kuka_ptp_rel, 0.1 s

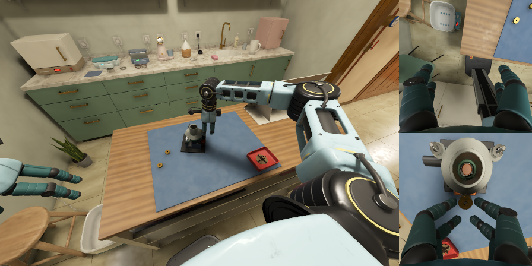R joints 95 55 -103 92 -88 81 -116, 512 -294 116, 0 0 -100, 88 -48 0, 29, tips 18 -22 131, 19 23 131, -19 16 129, -19 -16 129. L joints 130 63 -104 126 -62 97 -27, 352 213 296, 0 0 -100, 0 -100 0, 112, tips 19 66 131, 19 -66 131, -19 -66 131, -19 66 131. Torso joints 744. Base. Head -28 47. Camera 124 -38 585, 60 -33 -73, -47 -88 0

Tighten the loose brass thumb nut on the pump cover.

R: PTP_REL {A1 -0.08, A2 -0.68, A3 0.03, A4 -1.24, A5 0.39, A6 0.04, A7 -11.08}
R: GRIP(28.1)
